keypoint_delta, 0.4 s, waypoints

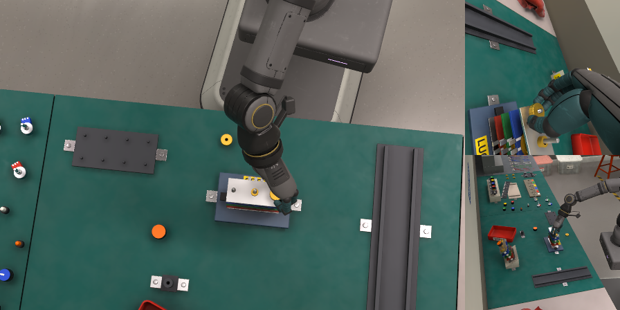R 65 1232 194, -9 99 -9, 52 -3 -86, 16, tips 12 26 103, 18 54 105, 4 55 104. Base. Camera 1344, -1 98 21, 100 1 0

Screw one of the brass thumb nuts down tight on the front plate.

R503499497510500504471501525t503522492i499482493m500491496 B500500500
